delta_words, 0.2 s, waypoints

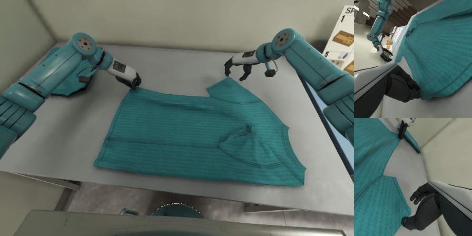R 258 437 521, 6 98 16, -84 -4 55, 47, tips 15 16 124, 21 78 125, 4 78 126. L -187 446 463, 3 96 28, -99 0 12, 0, tips 12 -37 125, 21 -49 125, 3 -49 126. Base. Head 3 56. Camera 494, 0 83 56, 100 0 0

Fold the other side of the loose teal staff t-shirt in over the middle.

R left 1 down 4 away 11 tipnear 1 cw 1 close 1t500500500i500500500m500500499 L down 2 away 3 tipnear 1t508460479i497525487m502513493 B500500500 E501500
